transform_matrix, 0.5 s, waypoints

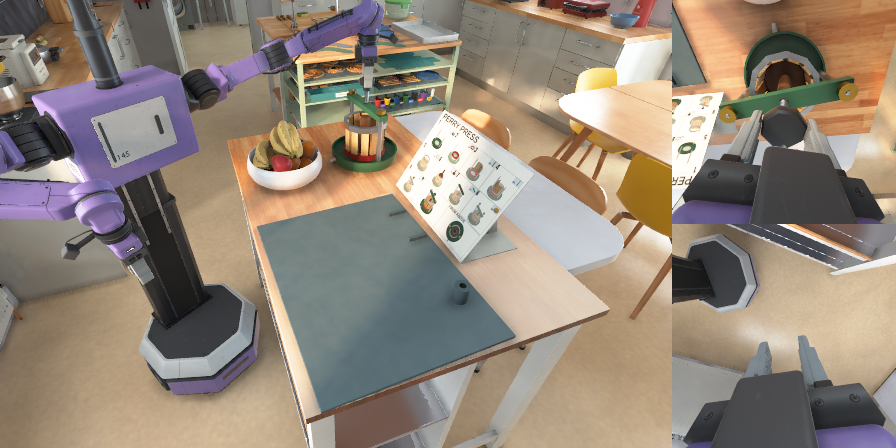R 441 -213 1033, 0 8 -100, 100 0 0, 38. L 370 726 1209, 0 0 -100, -69 72 0, 57. Base. Camera 1188 -368 1674, -51 58 -64, 75 66 -1
right matrix: 0.003 1.000 0.003 0.441 0.997 -0.003 0.079 -0.213 0.079 0.003 -0.997 1.033; gripper: 0.038
left matrix: -0.721 -0.693 0.001 0.370 -0.693 0.721 0.003 0.726 -0.003 0.002 -1.000 1.209; gripper: 0.057
base: 0.000 0.000 0.000

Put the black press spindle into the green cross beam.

right matrix: 0.005 1.000 0.001 0.441 0.996 -0.005 0.083 -0.214 0.083 0.000 -0.997 1.033
left matrix: -0.727 -0.687 -0.001 0.370 -0.687 0.727 -0.004 0.725 0.003 -0.002 -1.000 1.201; gripper: 0.047
